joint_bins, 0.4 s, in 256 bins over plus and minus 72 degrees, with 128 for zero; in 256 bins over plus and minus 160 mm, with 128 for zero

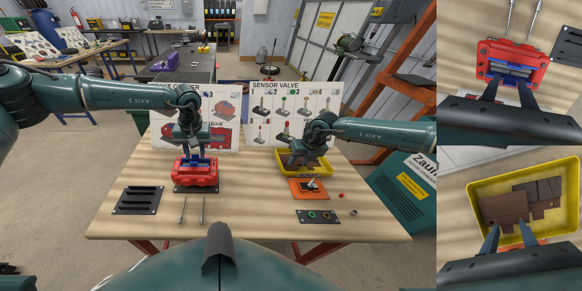R joints 93 53 -114 90 -94 63 -141, 518 -318 945, 14 -2 -99, -1 -100 2, 42. L joints 102 24 -109 93 -79 76 65, 475 83 1030, 0 0 -100, 1 100 0, 40. Torso joints 478. Base. Camera 112 1 1412, 73 0 -68, 1 -100 0

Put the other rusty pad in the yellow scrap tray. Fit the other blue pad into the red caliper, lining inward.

128 128 128 128 128 128 128 97 128 128 128 128 128 128 128 98 128 128 128 128
